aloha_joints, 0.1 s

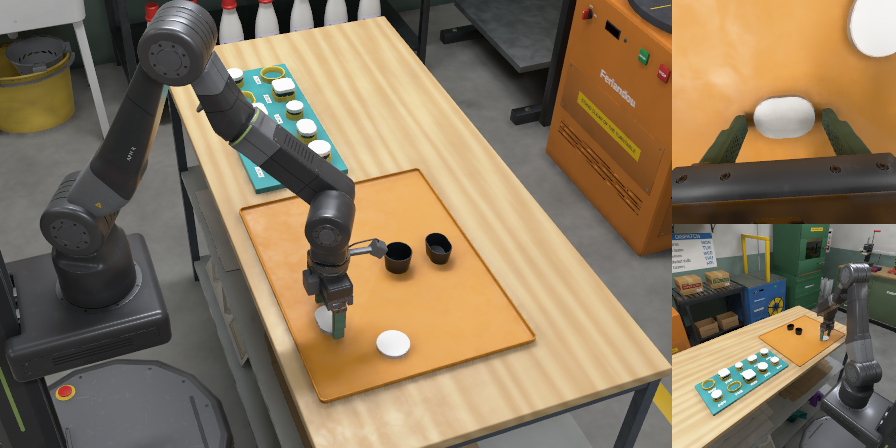R joints 29 38 93 0 50 -28, 437 -282 844, 0 0 -100, -1 -100 0, 81. Torso joints 388. Base. Camera 69 -1273 2015, 27 69 -67, 94 -35 1
[0.503, 0.658, 1.617, -0.001, 0.868, -0.496, 0.74, 0.388, 0.000, 0.000, 0.000]

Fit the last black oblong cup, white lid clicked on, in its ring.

[0.502, 0.667, 1.618, 0.000, 0.859, -0.487, 0.38, 0.388, 0.000, 0.000, 0.000]
